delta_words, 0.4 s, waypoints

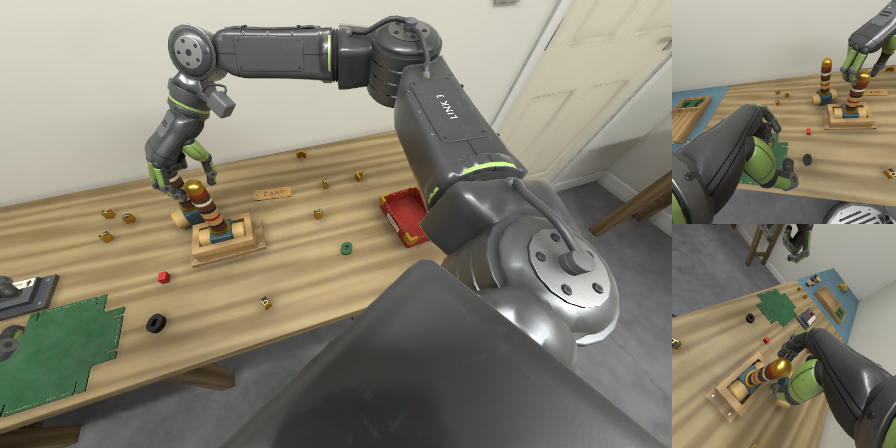R -271 345 346, 1 100 0, -80 1 -60, 43, tips 15 18 125, 24 75 125, 6 75 125, -10 40 66, -21 39 60. L -382 311 96, 29 92 26, 66 1 -75, 29, tips 16 -16 107, 16 -77 108, 6 -44 74, -10 -40 66, -21 -39 59. Base. Head -41 53. Camera 547, 0 80 60, 100 0 0

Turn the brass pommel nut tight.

R left 2 near 2 ccw 51 open 1t500500500m500500500r500500500l500500500 L left 1 tipaway 0 open 1t499500501i500499500m500500500r499500501l500500500 B500500500
